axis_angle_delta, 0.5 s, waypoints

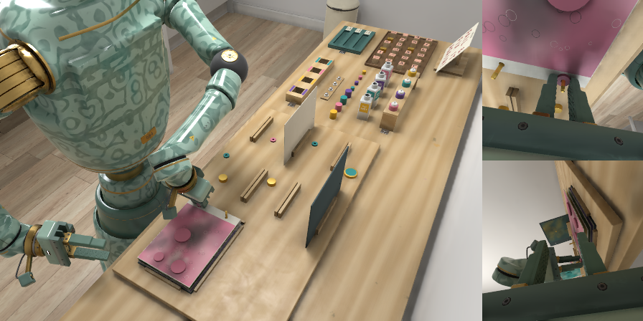R 283 -321 85, 89 43 -14, -15 -1 -99, 40. L 372 -82 57, -1 35 -94, -100 0 1, 16. Base. Camera 820 -576 813, -39 61 -69, 86 52 -3

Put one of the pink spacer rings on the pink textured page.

right position: 0.0 0.0 0.0
left position: 0.0 0.0 -0.2; rotation: -0.65 -0.70 -0.31 0.1; gripper: 2.8
base: 0.0 0.0 0.0
